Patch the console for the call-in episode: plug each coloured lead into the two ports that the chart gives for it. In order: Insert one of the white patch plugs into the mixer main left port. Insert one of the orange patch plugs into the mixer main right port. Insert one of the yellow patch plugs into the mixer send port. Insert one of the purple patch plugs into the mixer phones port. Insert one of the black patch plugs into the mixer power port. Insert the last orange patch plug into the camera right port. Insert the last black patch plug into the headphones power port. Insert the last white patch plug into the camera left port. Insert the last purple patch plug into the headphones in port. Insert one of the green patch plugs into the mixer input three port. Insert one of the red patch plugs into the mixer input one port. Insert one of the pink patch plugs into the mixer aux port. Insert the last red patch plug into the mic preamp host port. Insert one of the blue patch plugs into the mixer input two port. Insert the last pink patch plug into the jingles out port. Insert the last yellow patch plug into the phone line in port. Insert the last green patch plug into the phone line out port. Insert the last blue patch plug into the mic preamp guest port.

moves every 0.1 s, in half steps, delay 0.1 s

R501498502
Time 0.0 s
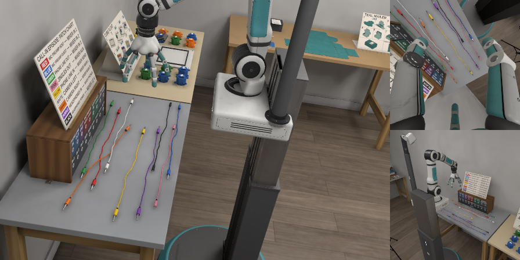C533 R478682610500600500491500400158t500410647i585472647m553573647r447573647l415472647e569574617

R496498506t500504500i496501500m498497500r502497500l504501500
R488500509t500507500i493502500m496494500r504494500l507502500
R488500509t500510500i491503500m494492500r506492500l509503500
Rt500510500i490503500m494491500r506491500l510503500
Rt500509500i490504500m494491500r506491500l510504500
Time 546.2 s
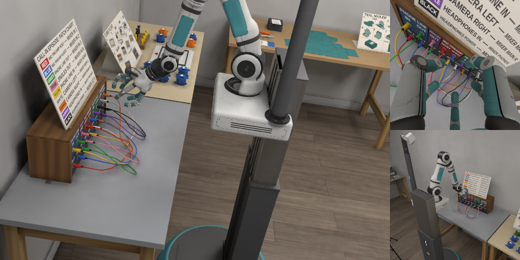C533 R456723637430571506530522593074t500455647i543486647m526537647r473536646l458486646e535583626

hold
hold
hold
hold
hold
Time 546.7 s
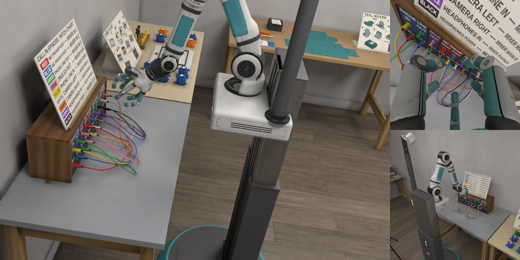C533 R456723637430571506530522593074t500455647i543486647m526537647r473536646l458486646e535583626

done
